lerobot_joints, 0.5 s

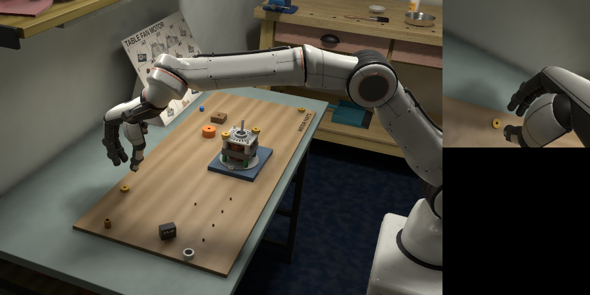R joints -20 36 62 -45 63 31, 809 206 105, 1 -1 -100, 96 -29 1, 28, tips 21 42 177, 34 90 178, 9 91 178, -14 57 94, -31 56 85. Torso joints 335. Base. Camera 213 1103 766, 31 -81 -50, -92 -38 4
{"j1.pos": -20.2, "j2.pos": 36.3, "j3.pos": 62.1, "j4.pos": -44.6, "j5.pos": 62.7, "j6.pos": 31.0, "grip.pos": 20, "thumb_x.pos": 20.8, "thumb_y.pos": 41.7, "thumb_z.pos": 176.7, "index_x.pos": 34.1, "index_y.pos": 90.5, "index_z.pos": 178.4, "middle_x.pos": 9.3, "middle_y.pos": 91.2, "middle_z.pos": 177.8, "ring_x.pos": -13.9, "ring_y.pos": 57.3, "ring_z.pos": 94.0, "little_x.pos": -30.6, "little_y.pos": 55.9, "little_z.pos": 84.6, "t1.pos": 335.2, "forward.pos": 0.0, "left.pos": 0.0, "turn_left.pos": 0.0}

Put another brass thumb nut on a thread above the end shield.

{"j1.pos": -20.4, "j2.pos": 37.2, "j3.pos": 62.7, "j4.pos": -43.8, "j5.pos": 59.8, "j6.pos": 31.9, "grip.pos": 20, "thumb_x.pos": 21.0, "thumb_y.pos": 41.6, "thumb_z.pos": 176.7, "index_x.pos": 34.2, "index_y.pos": 90.6, "index_z.pos": 178.5, "middle_x.pos": 8.5, "middle_y.pos": 90.9, "middle_z.pos": 178.6, "ring_x.pos": -13.9, "ring_y.pos": 57.4, "ring_z.pos": 93.3, "little_x.pos": -30.1, "little_y.pos": 56.0, "little_z.pos": 83.9, "t1.pos": 335.3, "forward.pos": 0.0, "left.pos": -0.1, "turn_left.pos": 0.0}
